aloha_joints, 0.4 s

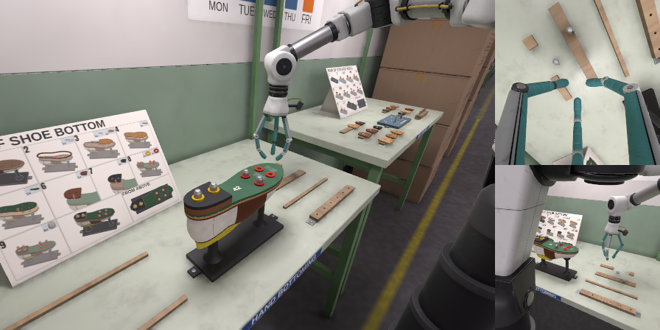R joints 98 49 -125 89 -84 61 113, 524 -266 117, 0 0 -100, -24 97 0, 37, tips 0 -25 200, 22 12 199, -21 12 200. Torso joints 455. Base. Camera 242 495 482, 39 -80 -45, -89 -46 5
[1.706, 0.859, -2.185, 1.558, -1.471, 1.060, 1.971, 0.21, 0.000, -0.025, 0.200, 0.022, 0.012, 0.199, -0.021, 0.012, 0.200, 0.455, 0.000, 0.000, 0.000]

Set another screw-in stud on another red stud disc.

[1.551, 0.914, -2.148, 1.385, -1.479, 0.983, 1.853, 0.21, 0.000, -0.025, 0.199, 0.022, 0.012, 0.199, -0.022, 0.012, 0.200, 0.454, 0.000, 0.000, 0.000]
